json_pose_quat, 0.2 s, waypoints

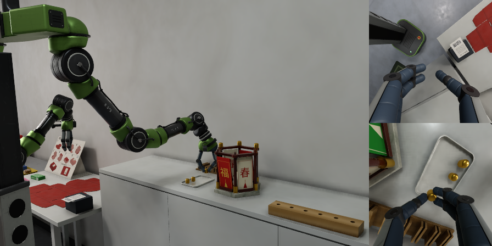R 625 -501 59, -2 8 -100, -29 95 8, 9, tips 0 -13 145, 12 13 147, -12 12 146. L 437 178 160, -9 -2 -100, 87 49 -9, 19, tips 0 19 145, 12 -18 147, -12 -18 146. Base. Camera -868 -1120 509, 89 43 -14, 43 -90 -3
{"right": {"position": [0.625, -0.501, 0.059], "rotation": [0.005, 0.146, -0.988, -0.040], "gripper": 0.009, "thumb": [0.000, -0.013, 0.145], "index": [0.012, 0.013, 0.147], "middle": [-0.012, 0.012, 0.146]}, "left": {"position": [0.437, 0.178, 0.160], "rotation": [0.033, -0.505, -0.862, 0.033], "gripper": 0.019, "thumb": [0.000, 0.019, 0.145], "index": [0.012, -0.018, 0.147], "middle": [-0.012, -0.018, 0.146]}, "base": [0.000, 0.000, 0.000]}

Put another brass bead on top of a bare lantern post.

{"right": {"position": [0.625, -0.501, 0.061], "rotation": [0.009, 0.146, -0.988, -0.041], "gripper": 0.000, "thumb": [0.000, -0.003, 0.141], "index": [0.012, 0.004, 0.144], "middle": [-0.012, 0.005, 0.144]}, "left": {"index": [0.012, -0.018, 0.146]}}
